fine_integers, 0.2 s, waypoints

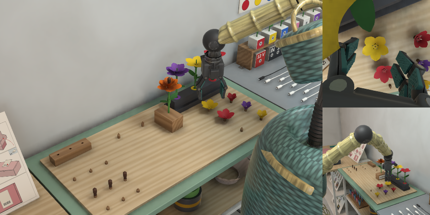R 664 -349 98, -1 0 -100, -64 -77 1, 79. Base. Camera -335 905 1126, 59 -58 -57, -70 -72 0
66403,-34927,9821,29515,-10597,-108,7869,0,0,0

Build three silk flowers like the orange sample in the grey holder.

66403,-34927,7421,29561,-10460,-61,7869,-91,4,-6
